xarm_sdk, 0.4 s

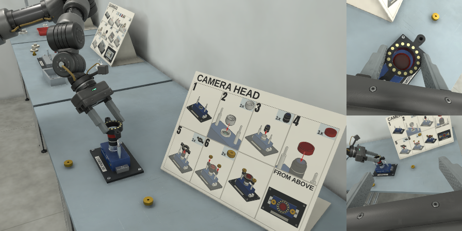R 513 -339 1173, 59 75 -30, 77 -64 -6, 110. L 591 106 951, 63 -28 -72, -41 -91 0, 57. Camera 889 -715 1414, -13 88 -45, 99 15 0
right.set_servo_cartesian([512.8, -338.9, 1173.0, -168.3, -71.9, 39.2])
right.set_gripper_position(850)
left.set_servo_cartesian([590.5, 105.7, 951.1, -179.9, -43.9, -23.9])
left.set_gripper_position(437)

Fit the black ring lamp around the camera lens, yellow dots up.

right.set_servo_cartesian([512.6, -338.7, 1173.1, -168.3, -72.0, 39.2])
left.set_servo_cartesian([589.4, 105.7, 949.4, -180.1, -44.0, -24.0])
left.set_gripper_position(360)
